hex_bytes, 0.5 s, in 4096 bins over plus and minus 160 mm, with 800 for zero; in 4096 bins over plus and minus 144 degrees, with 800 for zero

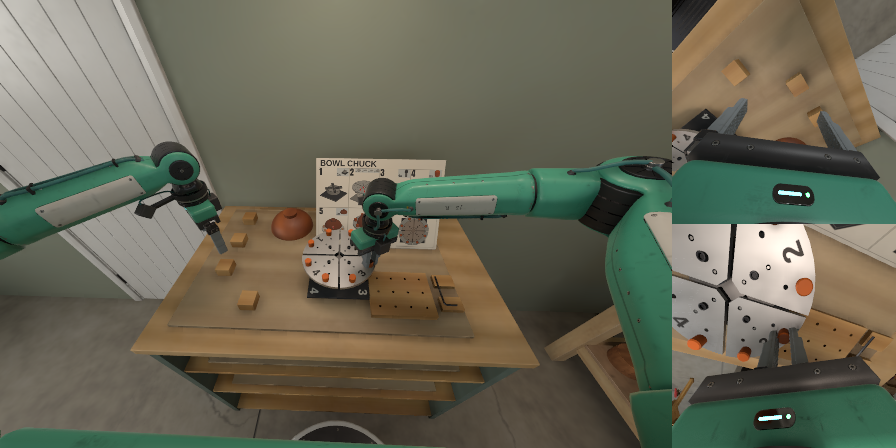R 94 485 391, -1 100 0, 89 1 45, 17. L -323 418 418, 0 100 -1, -69 0 72, 104. Base. Camera 603, 0 66 75, 100 0 0

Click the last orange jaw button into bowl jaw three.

7FA7FC7B4800800800B6766C8738398027FF8001FD800800800
